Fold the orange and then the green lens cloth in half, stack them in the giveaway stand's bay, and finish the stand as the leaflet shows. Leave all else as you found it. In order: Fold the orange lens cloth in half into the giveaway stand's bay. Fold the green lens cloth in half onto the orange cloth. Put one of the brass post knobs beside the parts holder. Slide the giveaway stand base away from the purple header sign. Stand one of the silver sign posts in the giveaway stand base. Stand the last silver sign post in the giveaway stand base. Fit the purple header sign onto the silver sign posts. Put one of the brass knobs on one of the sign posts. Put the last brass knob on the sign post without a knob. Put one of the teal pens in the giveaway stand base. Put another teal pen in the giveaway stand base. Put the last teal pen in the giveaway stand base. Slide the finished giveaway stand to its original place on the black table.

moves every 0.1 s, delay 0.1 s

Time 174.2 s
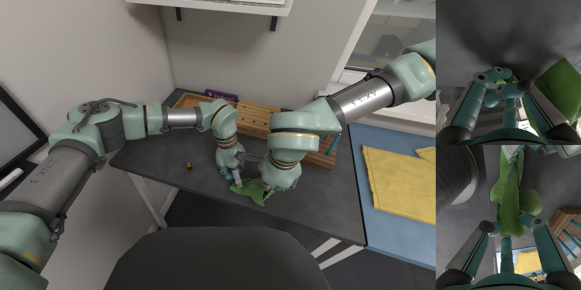C547 R538614319509598517573482566005t500516625i507502644m491500645e595523312 L517636336523594475579497561015t500471601i504500644m486498647e440565323 E499547

R500477498i491497494
R499477497t500512486 Lt500500501
hold
R499486499
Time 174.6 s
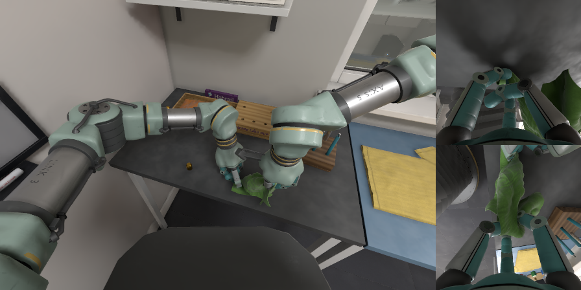C547 R538611319508598517573483567006t500517627i506502644m490501645e595521311 L516637336523594476579497562013t500471601i503500643m488498647e440566323 E499547

hold
hold
Lt500500499
Rt500511484
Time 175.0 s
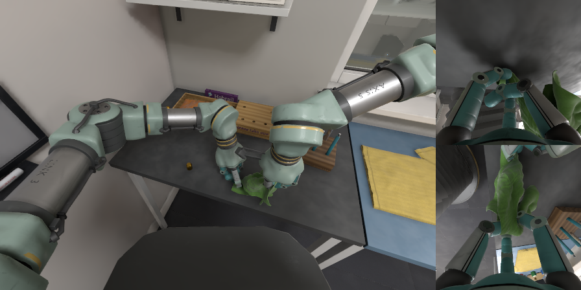C547 R538610319508598516573483567006t500516628i506502644m490501645e595520311 L516637337523594476579497562013t500471602i503500643m488498647e440566323 E499547

hold
R500487499t500511487
R500486499
R500484499 Lt500500501
